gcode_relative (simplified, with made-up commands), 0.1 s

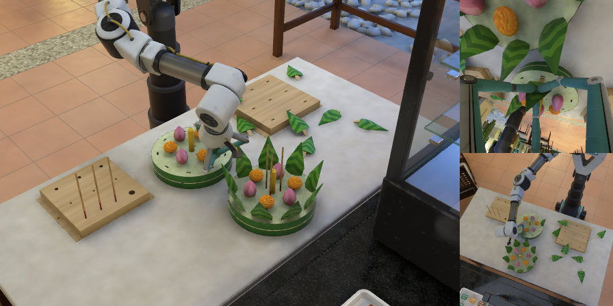R 602 -268 85, -40 29 -87, -52 -85 -4, 10, tips 0 -10 166, 9 5 166, -13 6 168. Base. Camera 1545 -1032 1056, -59 51 -62, 66 75 -1

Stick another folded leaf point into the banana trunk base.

G91 G1 X-0.1 Y-0.8 Z-0.9 A0.0 B0.5 C0.5 S0.0
